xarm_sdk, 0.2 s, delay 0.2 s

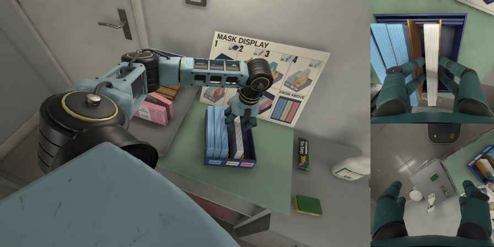R 440 -165 406, 0 0 -100, 0 100 0, 112, tips 19 -66 131, 19 66 131, -19 66 131, -19 -66 131. L 482 234 104, -1 0 -100, 72 -69 -1, 25, tips 19 20 131, 19 -20 131, -19 -20 131, -19 21 131. Base. Head 51 54. Camera 99 57 639, 36 45 -81, 78 -62 0
right.set_servo_cartesian([440.2, -165.2, 406.0, 180.0, 0.0, -180.0])
right.set_gripper_position(850)
right.move_thumb(18.6, -65.9, 131.1)
right.move_index(18.6, 65.7, 131.2)
right.move_middle(-18.6, 65.7, 131.2)
right.move_ring(-18.6, -65.7, 131.2)
left.set_servo_cartesian([482.2, 234.4, 103.7, -179.4, 0.5, 46.0])
left.set_gripper_position(188)
left.move_thumb(18.6, 20.5, 130.6)
left.move_index(18.6, -20.5, 130.7)
left.move_middle(-18.6, -20.0, 130.7)
left.move_ring(-18.6, 20.8, 130.9)
base.move(0.0, 0.0, 0.0)
head.move(51.4, 54.5)

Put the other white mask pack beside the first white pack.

right.set_servo_cartesian([440.2, -165.2, 406.1, 180.0, 0.0, -180.0])
left.set_servo_cartesian([482.8, 234.0, 141.0, -179.4, 0.5, 46.0])
left.set_gripper_position(212)
left.move_thumb(18.6, 21.5, 130.6)
left.move_index(18.6, -21.2, 130.7)
left.move_middle(-18.6, -22.0, 130.7)
left.move_ring(-18.6, 21.8, 130.9)
base.move(-0.2, 0.0, 0.0)
